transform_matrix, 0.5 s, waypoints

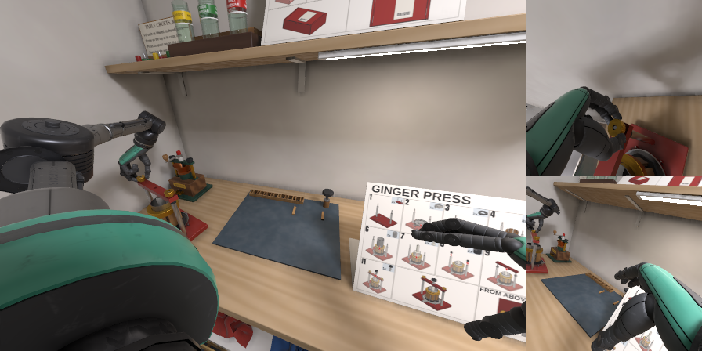R 375 1 271, -4 64 -77, 49 68 54, 96, tips 15 -12 123, 21 106 124, 4 106 125, -13 107 122, -28 104 102. L 163 825 223, 0 1 -100, 88 -48 0, 20, tips 16 -31 123, 24 -65 125, 6 -67 124, -10 -40 62, -21 -39 56. Base. Head 46 26. Camera 99 67 527, 59 64 -48, 71 -70 -5
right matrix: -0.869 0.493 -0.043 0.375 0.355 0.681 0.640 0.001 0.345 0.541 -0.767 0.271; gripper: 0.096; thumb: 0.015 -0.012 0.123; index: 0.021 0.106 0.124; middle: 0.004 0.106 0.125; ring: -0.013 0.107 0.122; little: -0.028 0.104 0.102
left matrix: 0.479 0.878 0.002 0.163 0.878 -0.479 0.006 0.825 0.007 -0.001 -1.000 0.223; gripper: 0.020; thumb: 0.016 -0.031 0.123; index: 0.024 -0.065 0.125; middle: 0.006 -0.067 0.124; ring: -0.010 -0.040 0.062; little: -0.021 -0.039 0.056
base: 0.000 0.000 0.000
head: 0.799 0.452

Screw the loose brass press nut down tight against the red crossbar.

right matrix: -0.869 0.493 -0.042 0.374 0.355 0.681 0.641 0.001 0.345 0.542 -0.767 0.272
left matrix: 0.796 0.605 0.000 0.162 0.605 -0.796 -0.001 0.824 0.000 0.001 -1.000 0.224; gripper: 0.005; thumb: 0.017 -0.054 0.115; index: 0.022 -0.052 0.121; middle: 0.006 -0.054 0.120; ring: -0.010 -0.041 0.058; little: -0.021 -0.040 0.053
head: 0.797 0.450
